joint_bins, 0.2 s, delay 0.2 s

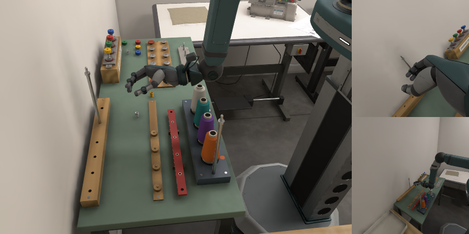R joints 2 71 104 -75 83, 695 18 1034, 79 57 -21, 59 -81 0, 23, tips 15 27 124, 21 66 125, 4 66 125. Torso joints 853. Base. Camera 669 683 1513, -11 -74 -67, -99 14 0

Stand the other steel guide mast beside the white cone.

133 135 101 147 128 62 128 128 128 128 128 128 128 128 128 128 128 128 128
